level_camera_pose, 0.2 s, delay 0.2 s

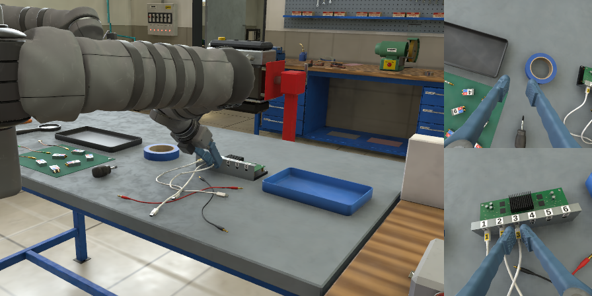R -14 380 1166, 42 69 59, 81 1 -59, 9. L -297 235 1287, 22 84 49, 90 2 -43, 30. Camera 1282, 1 28 96, 100 -2 0
R497595542542569559581501441009 L426559572522584549590502457030

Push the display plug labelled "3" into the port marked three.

R499595544542568560581501442000
